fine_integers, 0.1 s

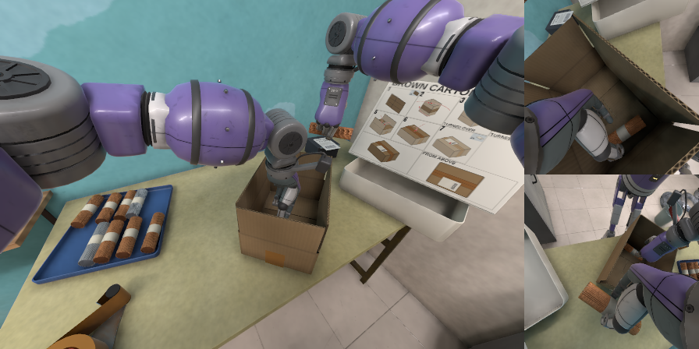R 615 -302 251, 48 -32 -82, -66 48 -57, 15, tips 15 25 124, 15 64 125, 7 45 63, -10 43 56. L 434 -116 111, -40 28 -87, -69 53 49, 26, tips 15 -18 124, 15 -76 125, 7 -43 74, -10 -41 66. Base. Camera 175 -16 459, 78 -15 -60, -18 -98 0
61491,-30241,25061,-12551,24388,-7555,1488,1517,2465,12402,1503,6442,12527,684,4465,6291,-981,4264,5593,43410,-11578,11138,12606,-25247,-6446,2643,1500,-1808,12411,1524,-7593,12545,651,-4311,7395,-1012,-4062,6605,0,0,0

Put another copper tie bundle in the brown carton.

61254,-29576,25146,-12540,24393,-7548,0,1944,6035,10997,2210,3004,10901,683,4468,6285,-979,4267,5585,43414,-11480,16949,12586,-25214,-6486,2635,1485,-1822,12411,1522,-7588,12562,652,-4357,7343,-1008,-4054,6527,9,3,1
